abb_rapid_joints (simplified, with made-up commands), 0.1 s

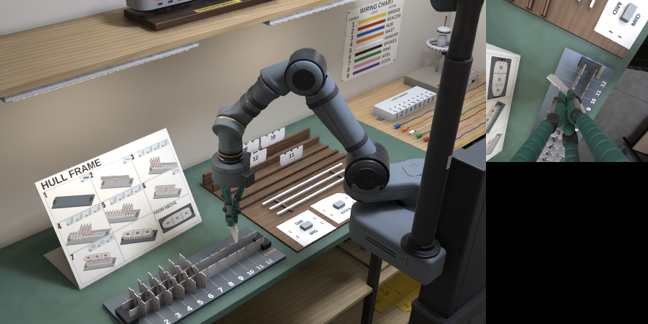R joints -60 21 28 112 -13 47 -130, 408 347 113, 0 -1 -100, -40 -92 1, 6. Torso joints 809. Base. Camera -621 1197 1125, 64 -56 -53, -65 -76 1
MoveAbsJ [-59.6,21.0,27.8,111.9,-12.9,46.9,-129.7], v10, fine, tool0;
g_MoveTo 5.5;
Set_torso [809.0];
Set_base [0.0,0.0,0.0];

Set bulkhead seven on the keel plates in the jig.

MoveAbsJ [-60.4,16.3,30.2,106.8,-13.8,50.2,-134.3], v300, fine, tool0;
g_MoveTo 0.0;
